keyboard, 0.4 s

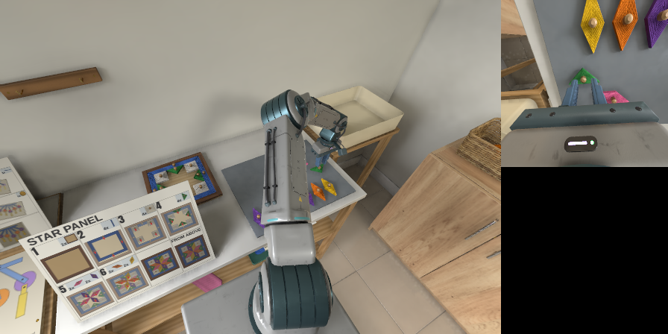R 309 738 680, 1 100 0, -90 1 -44, 24. Base. Camera 798, 0 75 66, 100 0 0

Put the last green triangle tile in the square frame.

> d3 f6
